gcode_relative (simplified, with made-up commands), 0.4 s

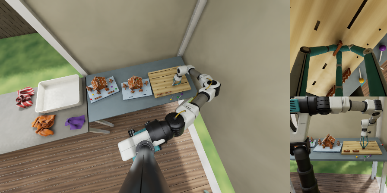R 435 -592 35, 0 0 -100, -99 16 0, 2, tips 0 -10 199, 4 4 199, -4 4 199. Base. Camera 26 -36 1185, 33 -14 -93, -40 -92 -1

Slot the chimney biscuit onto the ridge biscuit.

G91 G1 X4.8 Y11.3 Z33.7 A0.0 B0.0 C0.0 S25.3
